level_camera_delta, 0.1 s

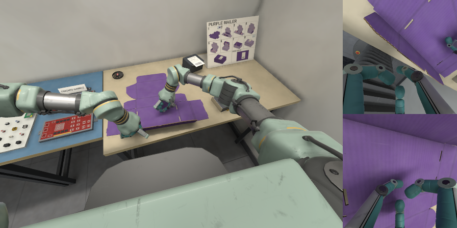R -60 612 450, -35 90 -25, -92 -28 27, 9, tips 0 0 146, 16 10 109, -17 9 108. L -141 537 266, 25 97 8, 9 -11 99, 9, tips 0 0 147, 16 -10 108, -16 -9 108. Base. Head -13 55. Camera 628, 0 82 57, 100 0 0

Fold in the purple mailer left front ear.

R503511498500499499515t500477510i500500500m500500500 L472497489482435494501t500500500i500500500m500500500 B500500500 E501500
